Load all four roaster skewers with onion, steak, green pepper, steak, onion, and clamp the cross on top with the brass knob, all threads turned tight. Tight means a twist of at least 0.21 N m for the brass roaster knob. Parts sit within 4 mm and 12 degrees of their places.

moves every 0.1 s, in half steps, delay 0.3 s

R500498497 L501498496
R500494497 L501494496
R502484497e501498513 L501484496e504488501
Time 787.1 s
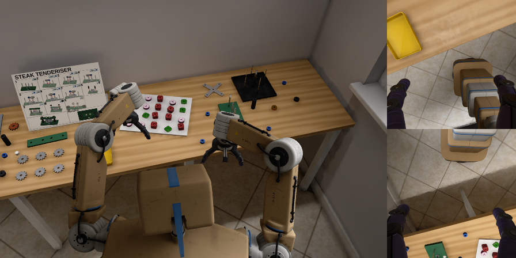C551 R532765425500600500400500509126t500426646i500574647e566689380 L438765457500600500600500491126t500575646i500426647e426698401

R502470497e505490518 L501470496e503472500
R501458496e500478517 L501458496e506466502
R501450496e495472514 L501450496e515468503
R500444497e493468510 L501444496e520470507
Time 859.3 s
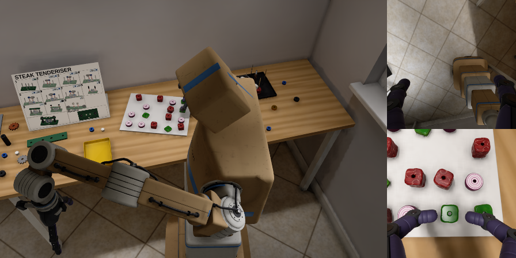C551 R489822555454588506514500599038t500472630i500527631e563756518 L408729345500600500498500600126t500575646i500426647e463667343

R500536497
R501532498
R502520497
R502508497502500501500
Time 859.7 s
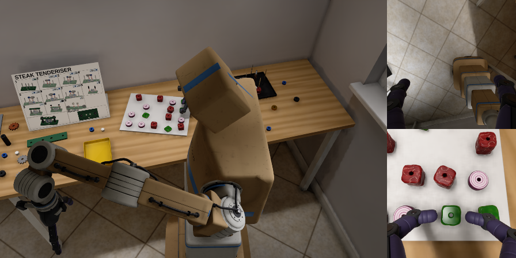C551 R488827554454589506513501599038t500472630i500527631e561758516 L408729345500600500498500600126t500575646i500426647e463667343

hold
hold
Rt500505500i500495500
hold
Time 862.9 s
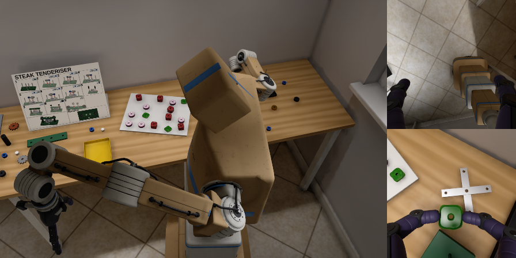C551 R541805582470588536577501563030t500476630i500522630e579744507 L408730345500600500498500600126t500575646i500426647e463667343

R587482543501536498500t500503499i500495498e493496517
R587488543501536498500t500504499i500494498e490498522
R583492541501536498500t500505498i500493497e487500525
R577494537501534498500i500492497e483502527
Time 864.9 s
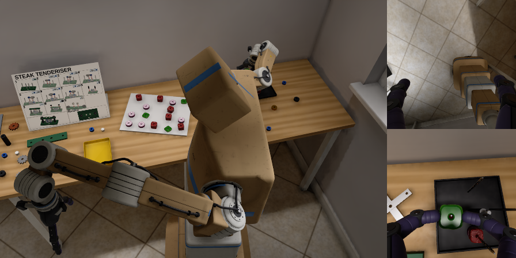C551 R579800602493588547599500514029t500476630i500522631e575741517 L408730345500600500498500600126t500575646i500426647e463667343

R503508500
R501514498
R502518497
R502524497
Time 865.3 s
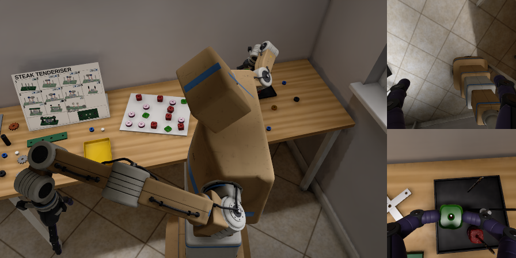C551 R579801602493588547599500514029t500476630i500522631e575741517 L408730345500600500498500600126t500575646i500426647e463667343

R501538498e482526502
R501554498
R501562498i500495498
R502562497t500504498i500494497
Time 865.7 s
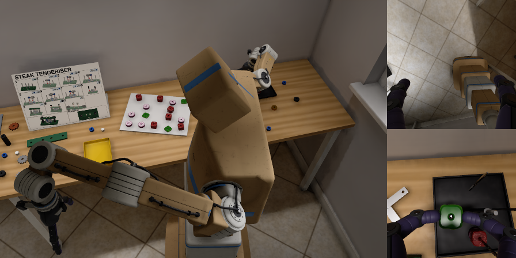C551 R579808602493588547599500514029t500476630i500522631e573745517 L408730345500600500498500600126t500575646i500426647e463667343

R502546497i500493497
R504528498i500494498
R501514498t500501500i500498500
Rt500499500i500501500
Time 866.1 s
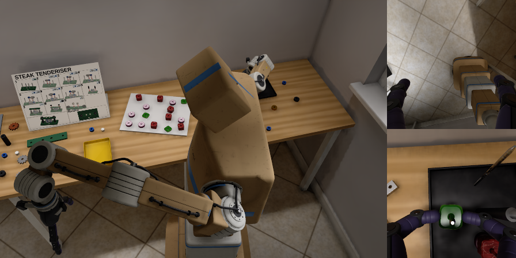C551 R579821602493588547599500514029t500476630i500522630e569749518 L408730345500600500498500600126t500575646i500426647e463667343

Rt500496500i500503500
Rt500496500i500504500
hold
Rt500499500
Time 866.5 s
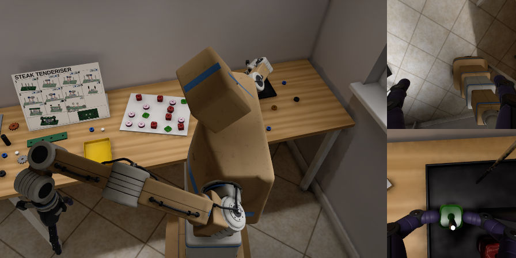C551 R579823602493588547599500514033t500474630i500524631e569749518 L408730345500600500498500600126t500575646i500426647e463667343

hold
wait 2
R502474497
R502446497
R503420500
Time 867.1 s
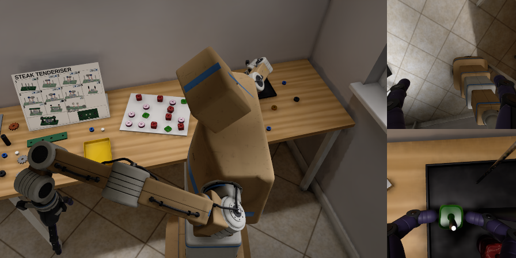C551 R579823602493588547599500514038t500472630i500527631e569749518 L408730345500600500498500600126t500575646i500426647e463667343

R498406499
R481408492499492502500
R460422484499482502500
R440456478499470502500
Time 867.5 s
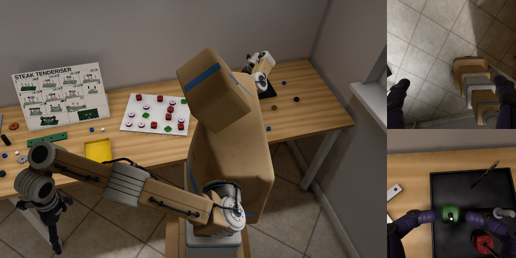C551 R579810602494588547599500514038t500472630i500527631e572747517 L408730345500600500498500600126t500575646i500426647e463667343

R423484473499462502500
R416500470499460502500e507500490
R414502469499460502500e517484490
R414502466499460502500e515484493
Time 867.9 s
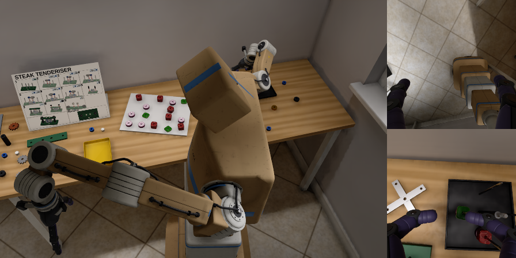C551 R569798599487588545596499529038t500472630i500527631e574744516 L408730345500600500498500600126t500575646i500426647e463667343

R415500468499460502500e509484501
R415500468499460502500e500492507
R412498468499460502500e498490513
R412498468499460504500e496488519
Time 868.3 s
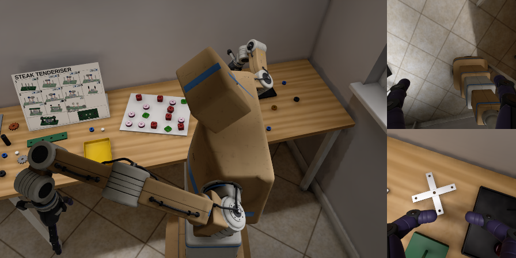C551 R548798591474588539581499558038t500472630i500527631e577742514 L408730345500600500498500600126t500575646i500426647e463667343

R415498468498460503500
R414502469499460502500
R414508469499460502500
R417516469499460502500e477500530
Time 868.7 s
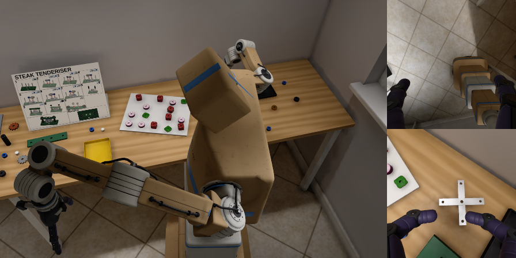C551 R529799585463589529561500579038t500472630i500527631e576740517 L408730345500600500498500600126t500575646i500426647e463667343

R417524469500460503500e474496533
R417534469500460503500e467504533
R419542470500462500500
R426552473500466500500
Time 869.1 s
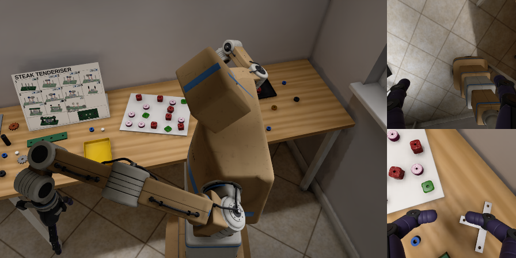C551 R510803578456588516535500594038t500472630i500527631e570741524 L408729345500600500498500600126t500575646i500426647e463667343

R437562475500470500500
R460558484502480501500e460532509
R482546490502490501500e472530498
R496526495
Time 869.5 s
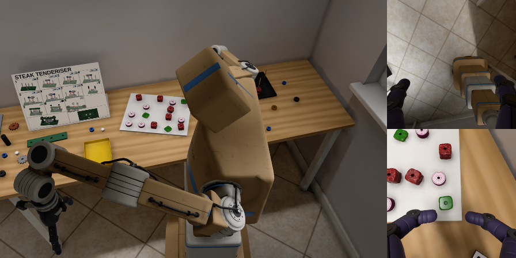C551 R493815572454589504509500600038t500472630i500527631e560745530 L408730345500600500498500600126t500575646i500426647e463667343

hold
hold
hold
hold
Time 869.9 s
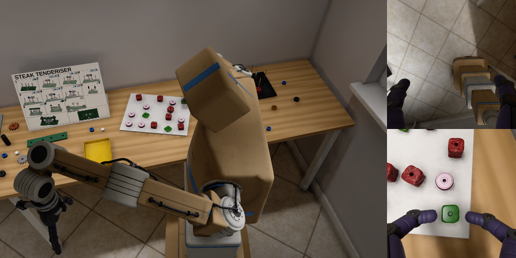C551 R490822571453588502505500600038t500472630i500527631e557749530 L408729345500600500498500600126t500575646i500426647e463667342

R501510496499496502500
R499524494499492502500
R500534497500494500500
R501536498
R501528498
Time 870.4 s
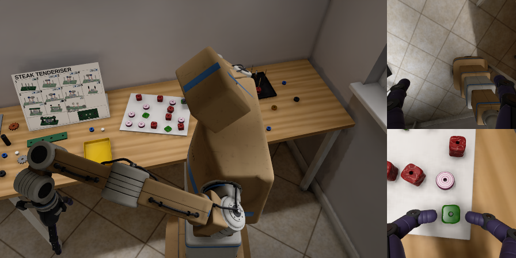C551 R490824571453588501503500600038t500472630i500527631e556749530 L408729345500600500498500600126t500575646i500426647e463667342

R501518498
R501508498
hold
R504500498500498500500t500501500
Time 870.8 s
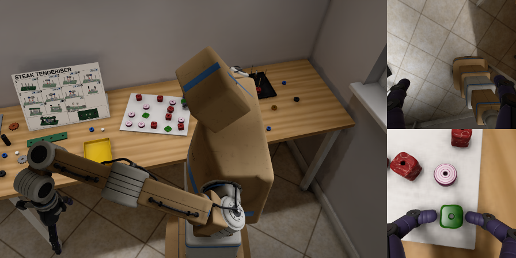C551 R490832571453588500501501600038t500472630i500527631e553752530 L408729345500600500498500600126t500575646i500426647e463667342

Rt500506500i500495500
hold
hold
Rt500498500i500499500
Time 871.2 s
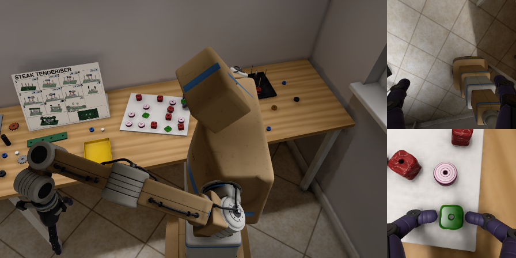C551 R490832571453588500500500600035t500474630i500526630e553752530 L408730345500600500498500600126t500575646i500426647e463667343

Rt500500499i500496499
Rt500503498i500492497
Rt500504498i500492497
R502498497t500506498i500492497
Ri500492498
Rt500504499i500495499
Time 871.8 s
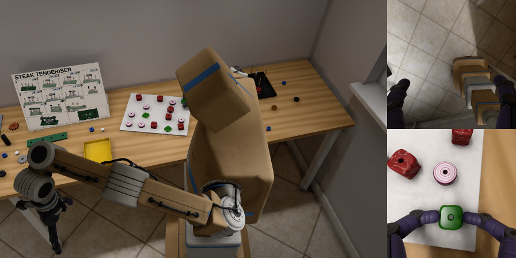C551 R490832571453588500500500600029t500476629i500522629e553752530 L408729345500600500498500600126t500575646i500426647e463667342

Ri500494499
R501494498t500505499i500492498
R501472498
R503448500500502500500t500504499i500493498
R519428501500508500500t500502499i500496499
R538416505500514500500t500503499i500495498
R566428510500524500500t500504498i500494497
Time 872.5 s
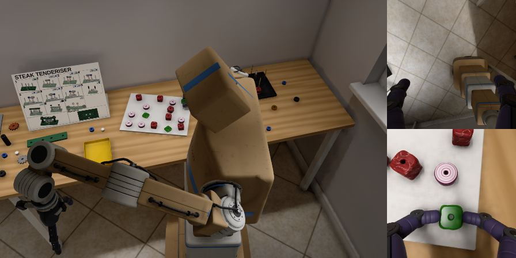C551 R490829571453588500500500600028t500477630i500522630e555750530 L408729345500600500498500600126t500575646i500426647e463667342

R588450513499532502500i500493497
R599466515499536502500t500505498i500492497
R601472517500538500500
R602476518500540500500t500507498i500491497
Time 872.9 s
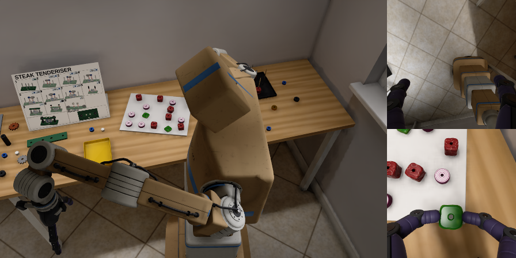C551 R500814573454589507515500599029t500476630i500522630e566745525 L408729345500600500498500600126t500575646i500426647e463667342

R601480517500540500500
R601482517500538500500t500506498i500492497
R603482516500538500500t500505498i500492497
R601482517500538500500t500504498i500493497
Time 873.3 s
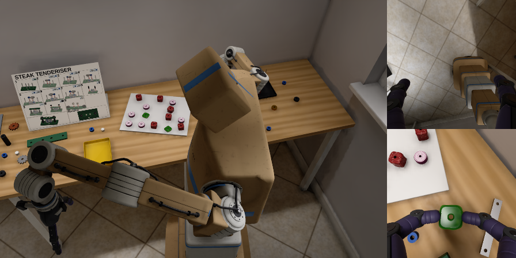C551 R522808577457588519542500591028t500477630i500522630e576742515 L408730345500600500498500600126t500575646i500426647e463667343

R603480516501540498500t500503499i500494498
R599478515503538500500i500495499
R602474518503540500500t500503499i500496499e510496482
R601478517500538500500i500495498e506498492
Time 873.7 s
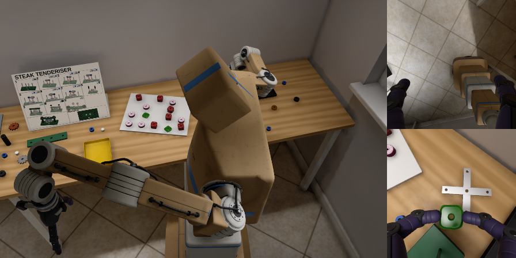C551 R544805581464588530566501575028t500477630i500522630e581739508 L408730345500600500498500600126t500575646i500426647e463667343

R599484515500538500500
R603488516501540498500t500504498i500494497
R602492518500538497500t500505498i500493497e499492509
R599496515501538498500i500492497e496498517
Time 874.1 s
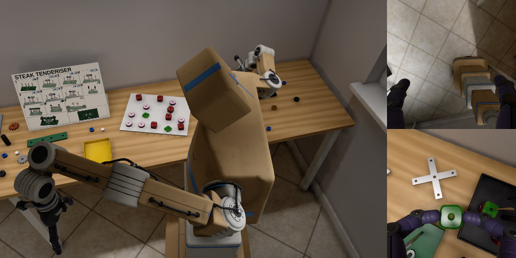C551 R566801586474588540585501553029t500477630i500522631e584737505 L408730345500600500498500600126t500575646i500426647e463667343

R590500514501536498500t500506497i500491496e493500517
R577500512501530498500i500490496e493498520
R553500508500522497500e494498515
R529500503500512497500e496500509
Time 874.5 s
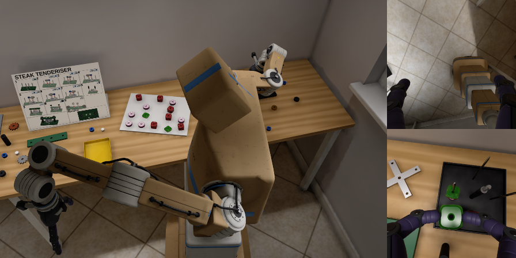C551 R588800590487588545596501527028t500477630i500522630e583735508 L408730345500600500498500600126t500575646i500426647e463667343

R512498501t500505498i500492497
Rt500503499i500495498
Ri500496499
hold
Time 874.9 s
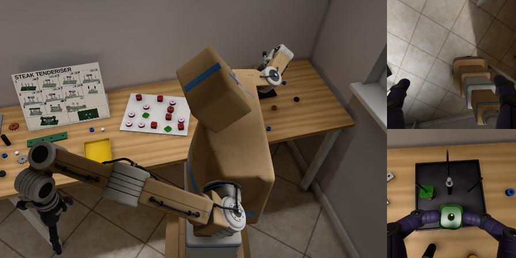C551 R598800591493588546599500514028t500477630i500522630e582734510 L408730345500600500498500600126t500575646i500426647e463667343

R498500499
R498504499
R500508500
R501512498
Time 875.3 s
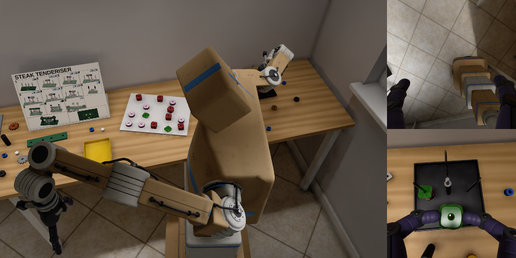C551 R598800591494588546599500514029t500477630i500522631e582735510 L408730345500600500498500600126t500575646i500426647e463667343

R501518498
R502524497
R500540497
R501554498
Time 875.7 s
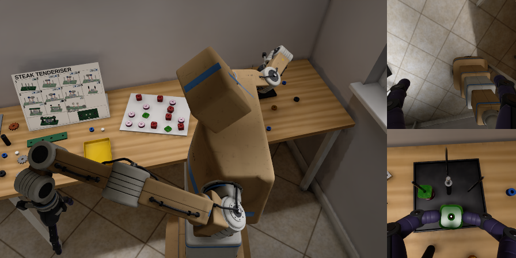C551 R597803592494588546599500514029t500477630i500522631e582736510 L408730345500600500498500600126t500575646i500426647e463667343

R501560498i500495498
R501560498i500494497
R501546498t500504498i500493497
R502532497i500494498
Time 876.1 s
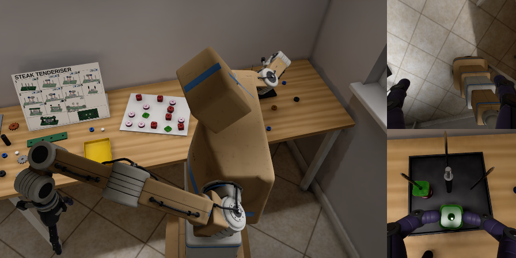C551 R597813592493588546599500514029t500477630i500522631e579740513 L408730345500600500498500600126t500575646i500426647e463667343

R501514498t500501500i500498500
R501502498t500499500i500501500
Rt500497500i500503500
Rt500496500i500504500
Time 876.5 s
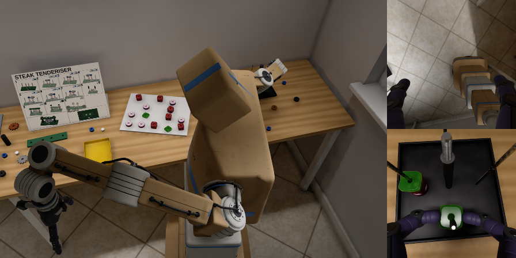C551 R597823591493588546599500514029t500477630i500522630e576742516 L408730345500600500498500600126t500575646i500426647e463667343

hold
hold
hold
hold
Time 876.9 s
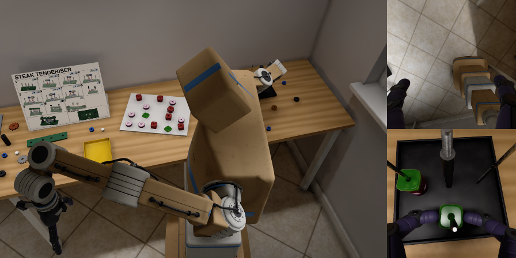C551 R597823592494588546599500514036t500473630i500526631e576742516 L408730345500600500498500600126t500575646i500426647e463667343

hold
R501474498
R502448497
R502422497
R498406499
R477408501500498503500
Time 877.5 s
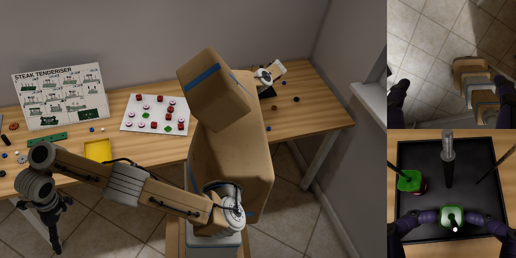C551 R597821592494588547599500514038t500472630i500527631e576742515 L408730345500600500498500600126t500575646i500426647e463667343

R453424504500494503500
R425456506502490501500
R401486509503486502500
R392504508503484502500
